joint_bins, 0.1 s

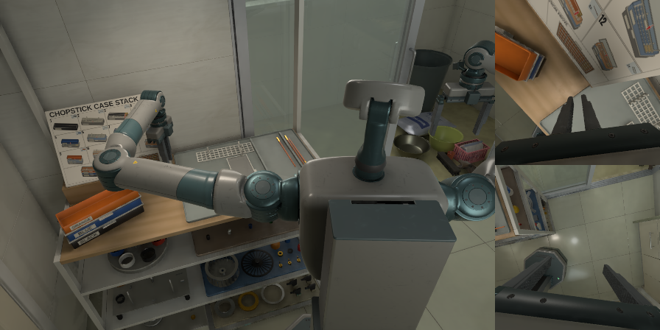R joints 133 65 -112 117 -66 98 -130, 469 -377 278, 0 0 -100, 0 -100 0, 128. L joints 114 83 -107 91 -87 96 90, 491 650 148, 0 1 -100, 99 -14 0, 20. Torso joints 649. Base. Camera -570 186 951, 78 11 -61, 8 -99 -7

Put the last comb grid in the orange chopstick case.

128 128 128 128 128 128 128 255 124 117 128 125 131 125 118 38 128 128 128 128
